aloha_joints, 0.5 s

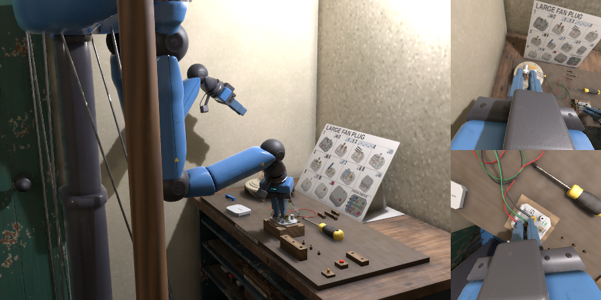R joints -4 -6 111 12 -89 -36, 452 -144 87, 26 22 -94, 66 -75 0, 11. L joints 7 2 142 6 -95 -4, 513 250 349, 76 0 -65, 0 -100 0, 15. Torso joints 832. Base. Camera -318 -1448 638, 40 89 -23, 91 -41 -2
[0.130, 0.042, 2.484, 0.100, -1.663, -0.075, 0.16, -0.069, -0.104, 1.932, 0.206, -1.547, -0.632, 0.11, 0.832, 0.000, 0.000, 0.000]

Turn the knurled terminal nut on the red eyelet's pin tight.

[0.129, 0.042, 2.484, 0.100, -1.663, -0.075, 0.16, -0.213, -0.137, 1.962, -0.052, -1.478, 0.157, 0.07, 0.832, 0.000, 0.000, 0.000]
